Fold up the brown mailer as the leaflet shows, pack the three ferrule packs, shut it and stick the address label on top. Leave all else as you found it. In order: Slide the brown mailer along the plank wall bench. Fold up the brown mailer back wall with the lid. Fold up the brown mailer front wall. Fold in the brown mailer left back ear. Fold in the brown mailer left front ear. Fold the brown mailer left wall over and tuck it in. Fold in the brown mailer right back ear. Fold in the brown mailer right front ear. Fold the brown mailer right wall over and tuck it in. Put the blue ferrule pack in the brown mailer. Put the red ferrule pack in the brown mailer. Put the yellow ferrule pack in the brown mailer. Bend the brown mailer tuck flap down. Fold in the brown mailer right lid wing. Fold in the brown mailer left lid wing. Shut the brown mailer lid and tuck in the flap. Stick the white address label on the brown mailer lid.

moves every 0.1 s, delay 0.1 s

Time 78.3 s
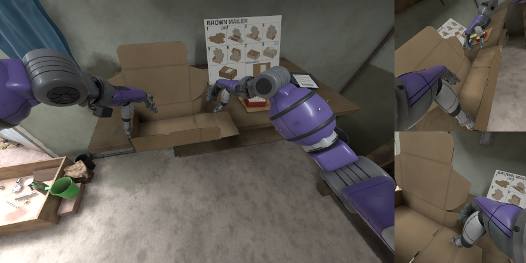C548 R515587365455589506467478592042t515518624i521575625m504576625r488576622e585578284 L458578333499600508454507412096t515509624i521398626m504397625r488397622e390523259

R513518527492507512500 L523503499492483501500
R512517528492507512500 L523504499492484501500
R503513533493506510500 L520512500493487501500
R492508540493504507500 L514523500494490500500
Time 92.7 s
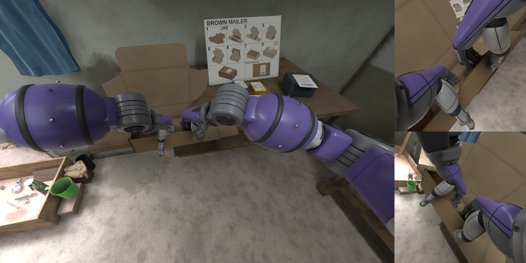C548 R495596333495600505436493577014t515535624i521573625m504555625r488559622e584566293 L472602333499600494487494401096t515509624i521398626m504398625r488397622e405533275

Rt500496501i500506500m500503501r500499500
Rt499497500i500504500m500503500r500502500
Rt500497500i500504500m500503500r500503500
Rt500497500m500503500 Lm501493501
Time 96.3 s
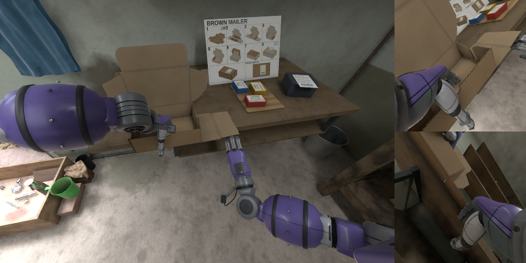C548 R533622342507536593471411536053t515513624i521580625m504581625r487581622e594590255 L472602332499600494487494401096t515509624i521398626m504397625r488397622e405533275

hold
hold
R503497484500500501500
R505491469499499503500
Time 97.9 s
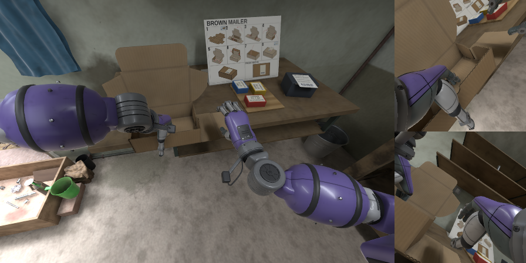C548 R518583342476552582485415550053t515513624i521580625m504581625r487581622e604576264 L472602332499600494487494401096t515509624i521398626m504397625r488397622e405533275

R468483539497495499500e473501536
R471486536497496499500e474499532
R480492529e480498522
R491498520e489498512
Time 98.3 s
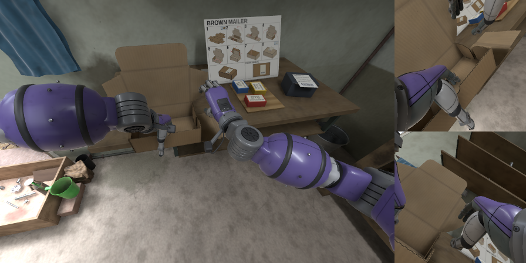C548 R504576358471556578480417552053t515513624i521580625m504581625r487581622e593577279 L472602332499600494487494401096t515509624i521398626m504397625r488397622e405533275

R497502516
R498502515
R498502510
R500502502
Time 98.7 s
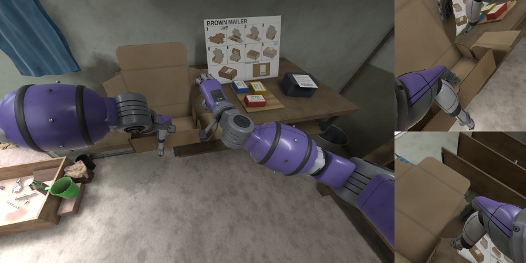C548 R501575364471556578480417552052t515513624i521580625m504580625r487581622e589576283 L472602332499600494487494401096t515509624i521398626m504397625r488397622e405533275

R504502486
R507501474
R505501479
hold
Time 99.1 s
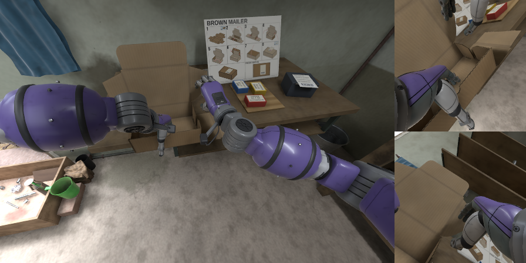C548 R503575358471556578480417552053t515513624i521580625m504581625r487581622e592577279 L472602332499600494487494401096t515509624i521398626m504397625r488397622e405533275

R499502501
hold
hold
hold
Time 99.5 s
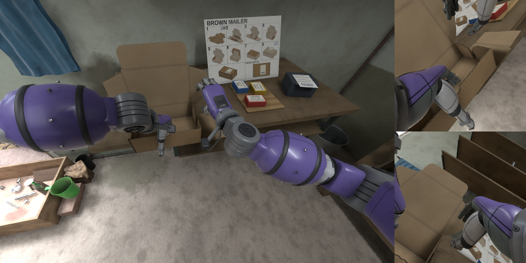C548 R503575357471556578480417552053t515513624i521580625m504581625r487581622e592577279 L472602332499600494487494401096t515509624i521398626m504397625r488397622e405533275

hold
R500502503
Lm499492501
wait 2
R515509485501502501500e515499485
R530518469503504501500e527499469 Lm500491500
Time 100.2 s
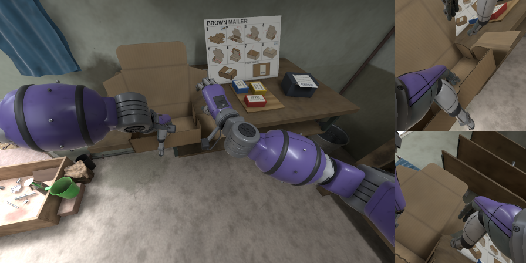C548 R503575357471556578480417552053t515513624i521580625m504581625r487581622e592577279 L472602333499600494486494401096t515509624i521398626m504397626r488397622e405533275

R538522462503505501500e532498461
R536522464503505501500e528495463
R533526466504507501500e522496465
R531532469505509501500e514500468
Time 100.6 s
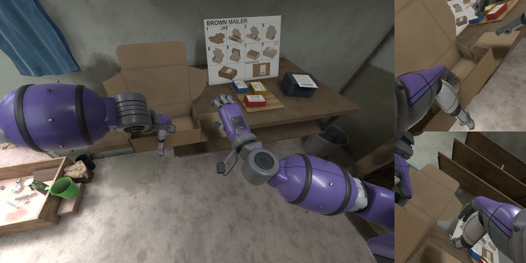C548 R517583343475552582485415550053t515513624i521580625m504581625r487581622e604576265 L472602332499600494486494401096t515509624i521398626m504397626r488397622e404533275

R525541477505511501500
R519550483506512500500
R514550490506511496500 Lm500491499
R512546496505508491500
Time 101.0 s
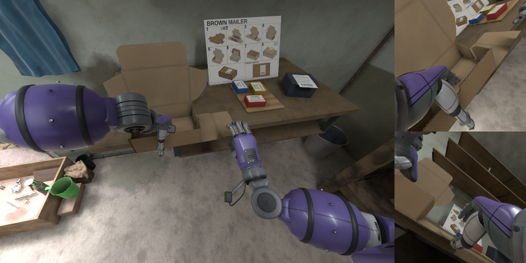C548 R529599332487545588493411544053t515513624i521580625m504581625r487581622e605581252 L472602333499600494486494401096t515509624i521398626m504397626r488397622e405533275

R510542503505505486500
R509540508504503483500e489510504
R505531513503501485500
R502523518502501488500 Lm500492500
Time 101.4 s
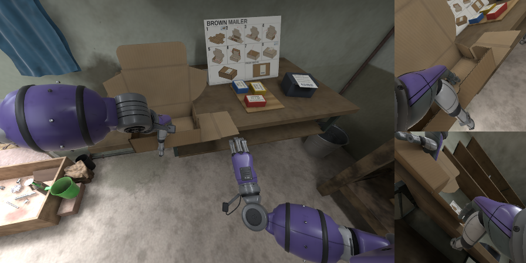C548 R534616332502538592480410538053t515513624i521580625m504581625r487581622e599587250 L472602332499600494487494401096t515509624i521398626m504397625r488397622e405533275

R498513523
R496505524
R497502517 Lm500492501
hold
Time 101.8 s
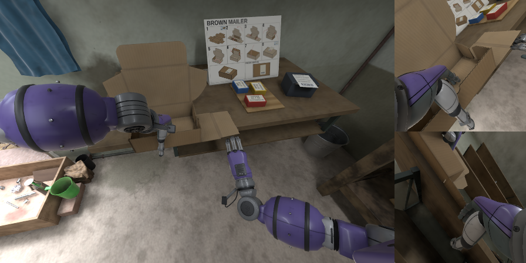C548 R534622341507535593471411536053t515513624i521580625m504581625r487581622e595590254 L472602332499600494487494401096t515509624i521398626m504397625r488397622e405533275

hold
hold
hold
R499489501500500499500
R499478501501499498500t500498500i500502500m500502500r500502500
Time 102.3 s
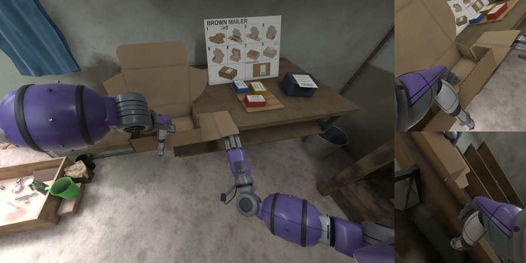C548 R534622342507536593471411536053t515513624i521580625m504581625r487581622e594590255 L472602332499600494487494401096t515509624i521398626m504397625r488397622e405533275

R498473501501499497500
R497473501502499496500m500503500
R495473501502498495500
R494474500502498495500t500498500i500502500m500504500r500502500
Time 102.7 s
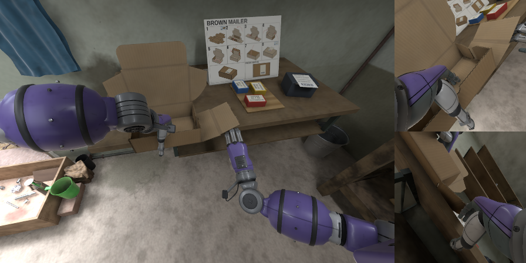C548 R533612342507534594467412534055t515512624i521582625m504581625r487583622e598586255 L472602333499600494487494401096t515509624i521398626m504397625r488397622e405533275

R491474499502498494500t500496500i500503500m500506500r500503500e507491506
R488476499502498493500t500497500i500503500m501506500
R487477498501498492500m501505500
R486478498500497492500t500498500i500503500m500505499r500502500
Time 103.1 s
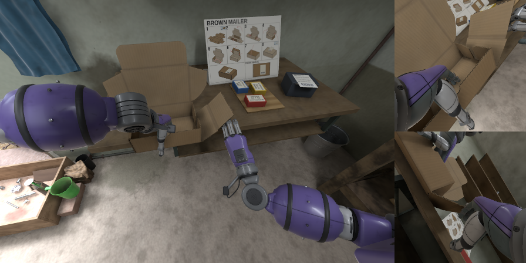C548 R529600341507530595458414530062t515509624i521585625m504586625r487586622e601583257 L472602333499600494487494401096t515509624i521398626m504397625r488397622e405533275

R482479499500497492500t500497500i500504500m500504500r500503500
R479481500500497492500t500497500i500505500m500501500r500503500
R478483500499497492500t500497500i500506500r500503500
R477484499498497491500i500506500
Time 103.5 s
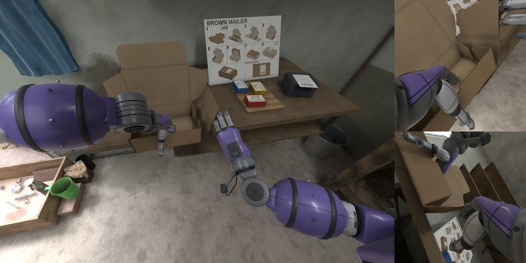C548 R522591340507529595447420528068t515506625i521587626m504591625r487588622e601582259 L472602333499600494487494401096t515509624i521398626m504397625r488397622e405533275

R477486499496497490500t500498500
R476487498495496489500e492498516
R476490499493494487500e494494520
R477492500490492486500t500497500i500503499m499503500r500504500e495490523
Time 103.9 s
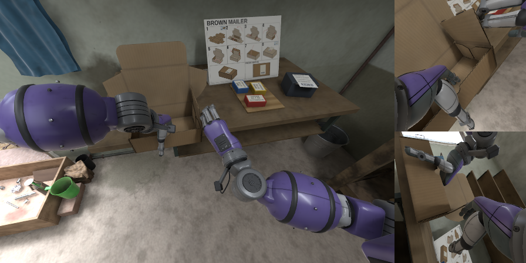C548 R511584338507533594433432529072t515504625i521592626m505590625r487590622e597582266 L472602333499600494487494401096t515509624i521398626m504397625r488397622e405533275

R479497502488491487500i501504499e497487525
R483501505487491488500t500501500i501500500m500499500r500499500
R485504508486489489500m500498500
R487506510487488489500t501507500i501496501m500497500
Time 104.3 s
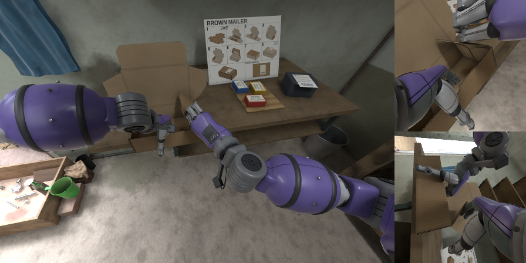C548 R504583339504545589420448529076t515502625i520593625m504592625r487593622e596578274 L472602333499600494487494401096t515509624i521398626m504397625r488397622e404533275

R489508512488488489500t501512500i501494500m500496500
R491509513489487489500t500509500r500495500
R492510515489486490500t500510500i501493500m500495500r500494500
R493510516489486491500t500510499i500492500m500493500 Lm500493500
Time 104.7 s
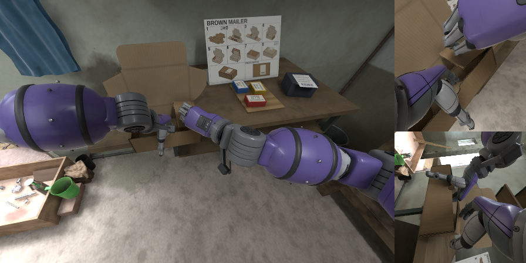C548 R498586343496561579407469519058t515513625i520586625m504587625r487588622e596565286 L472602333499600494487494401096t515509624i521398626m504397625r488397622e405533275

R494510516489486491500t500496500i501498500m500498500
R495512517489485490500t500496500i501499500m500498500r500498500
R496514518490485490500i501499500m500498500r500497500
R497516519492485490500t500502500i501500500
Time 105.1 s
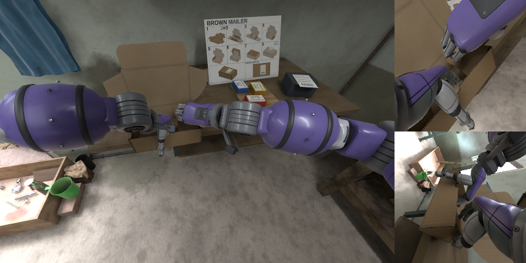C548 R495590348490571570402483504054t515514625i521583625m504583625r487584622e594555292 L472602333499600494487494401096t515509624i521398626m504397625r488397622e405533275

R498517518493485489500t500504500i500500499m500495500r500495500
R498516517495485489500i499500500m500495500r500495500
R499515517497484488500t500501500i500499500m500500499r500495500
R499514515498486489500t500504499i500495500m500501499
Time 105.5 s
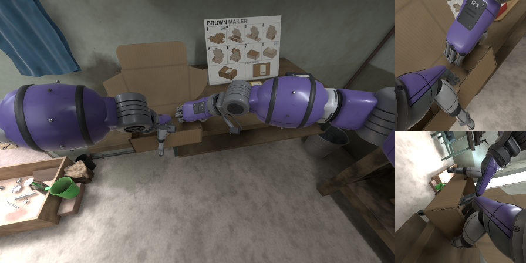C548 R494596355487579560402497483049t515517625i521584625m504578625r487579622e588543300 L472602333499600494487494401096t515509624i521398626m504396625r488397622e405533275

R499510511496496493500t500505499m500501500e485494509
R500507507495506496500t500506499i500494500m500498500r500499500e490494506
R501504504496507498500i500495500m500497500r500498500
R503503503498503499500t500503500i500495500m500497500r500497500 Lm500494500
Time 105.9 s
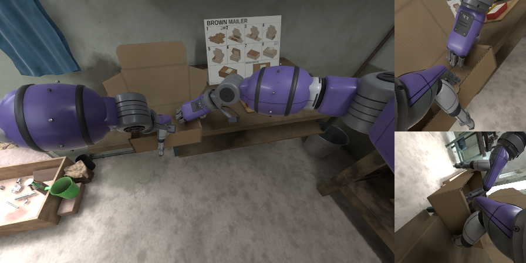C548 R494600359492583555403507475043t516521624i521581625m504578625r487576622e582540304 L472602332499600494487494401096t515509624i521398626m504397625r488397622e405533275

R503502503499501499500t500503500i500495500m500497500r500497500
R502501503i500495500r500497500
R502501503499500499500t500503500i500495500m500498500 Lm500494501
Ri500494500m500498500r500498500
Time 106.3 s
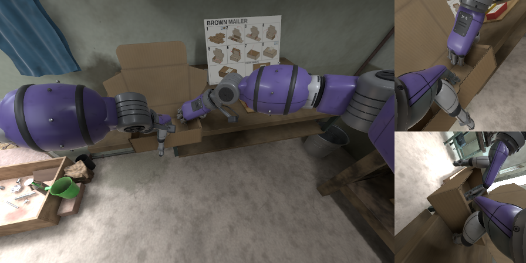C548 R495601359494584554403508478037t516525624i521578625m504575625r487573622e582540304 L472602332499600494487494401096t515509624i521398626m504396624r488397622e405533275

R503501502499500499500t500502500m500498500r500498500
R503501502499500499500t500502500i500494500m500497500r500498500
R503501503t500503499i500494499r500498500 Lm500494501
R502502503499500499500m500497500r500498500
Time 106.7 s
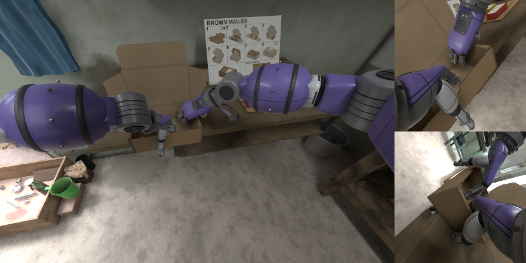C548 R496601359495585553403509478032t516528624i521577626m504573625r487570622e582539304 L472602332499600494486494401096t515509624i521398626m504397625r488397622e405533275

R502502502
Rt500502500i500494499m500497500r500499500 Lm499496501
Lm499497501
Rt500502500i500493499 Lm499497502
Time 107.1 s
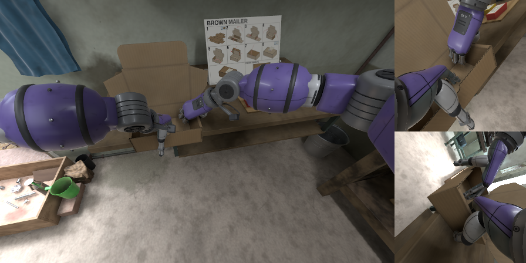C548 R496601359496585552403509477029t516530623i521576625m504572625r487568622e582539305 L472602333499600494486494401096t515509624i521398626m505395625r488397622e405533275

R502501502499500501500t500504499i500492499m500496499r500499500
R504500503498501504500t500505499i500491499 Lm499498502
R505500504497501508500t500506499i500491499m500496499r500498500
R506499504496500510500t500506499i500490499m500495499
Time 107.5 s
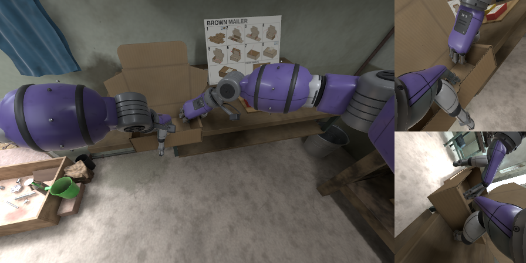C548 R496601360494586551403506478025t516532623i521574625m504571625r487567622e582540304 L472602333499600495486494401096t515509624i521398626m505396626r488397622e405533275

R506498504496500510500t500507498i500489498m500494498r500497499 Lm498498501
R506498504496500511500t500508498i500489498m500493499 Lm498500501
R506498504497500510500t500510497i499488497m501492498
R506499504498500506500t500511497 Lm497502501
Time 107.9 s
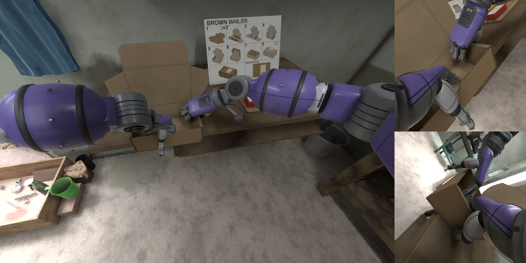C548 R497600360481587546403491478022t516534623i521572625m504570625r487567622e586545301 L472602333499600495486495401096t515509624i521398626m505394625r488397622e405533275

Rt501512496i499488497m500492497r500496499
R504499503500501501500t501513496i500487497m500491497 Lm497505502
Rt501513495 Lm497506502
R504499503t501514495i499486497m500490497r501495499 Lm496507502
